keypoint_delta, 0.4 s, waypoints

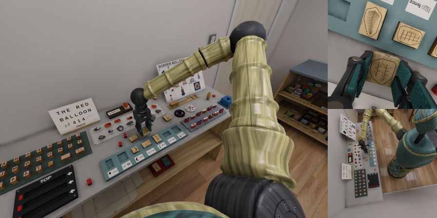R -114 620 552, 0 100 0, -80 1 -61, 43. Base. Head -40 40. Camera 683, 0 64 76, 100 0 0

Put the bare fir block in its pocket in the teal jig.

R423502390495500491506499506 B500500500
